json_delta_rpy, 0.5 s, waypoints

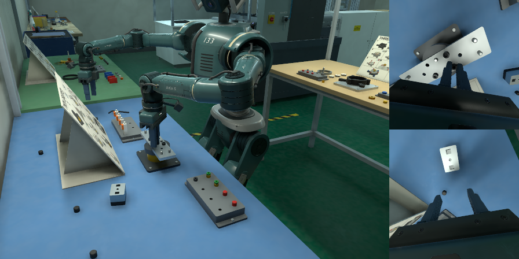R 523 -338 107, 1 1 -100, -50 -87 -1, 58. L 390 200 84, 0 0 -100, 68 73 0, 12. Base. Camera 660 1094 556, -38 -82 -42, -91 42 1

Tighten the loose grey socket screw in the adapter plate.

{"right": {"position": {"x": -0.3, "y": 0.1, "z": 0.0}}, "left": {"position": {"x": 0.1, "y": 0.1, "z": 1.0}, "rotation": {"roll": 0.0, "pitch": 0.1, "yaw": -5.8}, "grip": 0.23}, "base": {"forward": -0.1, "left": 0.1, "turn_left": 0.0}}
